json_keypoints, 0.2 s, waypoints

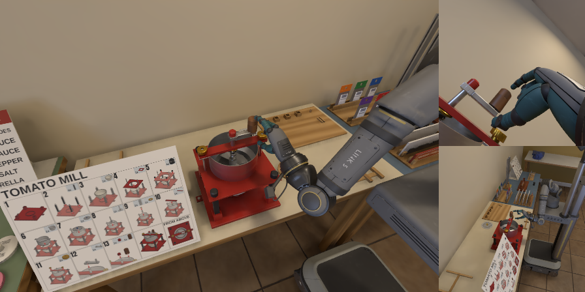R 369 430 1054, 94 12 -31, 30 4 95, 42, tips 13 2 105, 13 76 106, 6 36 62. Base. Camera -19 644 1409, 71 -18 -68, -30 -95 -6
{"arm": {"points": [255.3, 416.0, 1090.4, 359.2, 429.2, 1024.2, 378.0, 431.6, 1083.0], "thumb": [12.5, 2.0, 104.7], "index": [12.8, 76.3, 105.7], "middle": [5.5, 36.4, 61.9]}, "base": [0.0, 0.0, 0.000]}

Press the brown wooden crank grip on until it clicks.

{"arm": {"points": [252.8, 416.1, 1085.7, 358.6, 429.3, 1022.5, 375.7, 431.6, 1082.2], "thumb": [12.5, 2.1, 104.7], "index": [12.8, 76.5, 105.7], "middle": [5.6, 36.4, 62.0]}, "base": [0.0, -0.1, 0.000]}
